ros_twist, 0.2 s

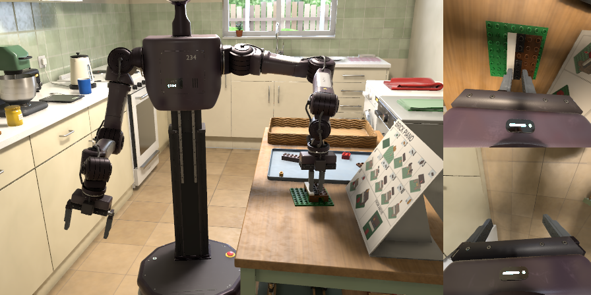R 529 -302 -16, -1 -27 -96, 8 96 -27, 110. L 441 433 52, 0 0 -100, 7 100 0, 19. Base. Camera 1653 51 623, -94 6 -33, 6 100 -2

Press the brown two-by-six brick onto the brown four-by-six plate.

right_twist: {linear: {x: 0.000, y: 0.000, z: 0.000}, angular: {x: 0.00, y: 0.00, z: 0.00}}
right_gripper: {position: 0.110}
left_twist: {linear: {x: 0.000, y: 0.000, z: 0.000}, angular: {x: 0.00, y: 0.00, z: 0.00}}
left_gripper: {position: 0.019}
cmd_vel: {linear: {x: 0.000, y: 0.000}, angular: {z: 0.00}}
